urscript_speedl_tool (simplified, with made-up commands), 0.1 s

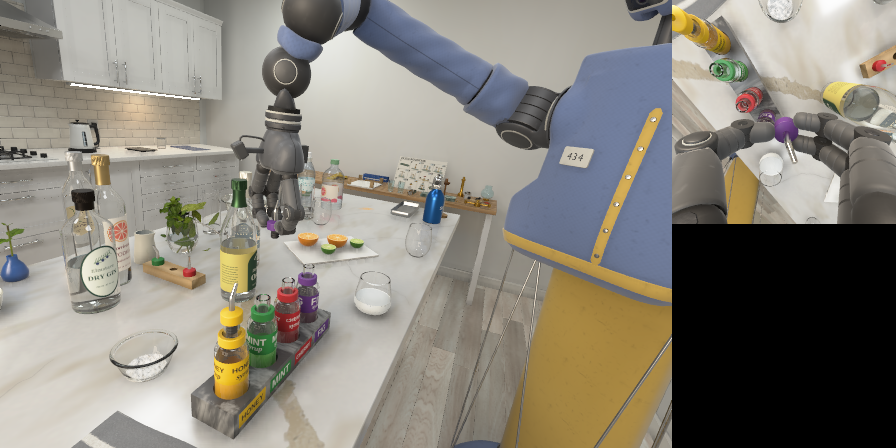R -94 201 595, -4 100 5, -54 -6 84, 19, tips 0 -21 158, 15 20 161, -15 20 161. Base. Camera 423, 3 29 96, 100 -9 0

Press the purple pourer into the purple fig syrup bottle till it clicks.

speedl(in_tool([-0.184, -0.091, 0.028, 0.00, 0.00, 0.00]), a=5)
rq_move(248)
set_thumb([0.000, 0.000, 0.000])
set_index([0.000, 0.000, 0.000])
set_middle([0.000, 0.000, 0.000])
set_base([0.000, 0.000, 0.00])
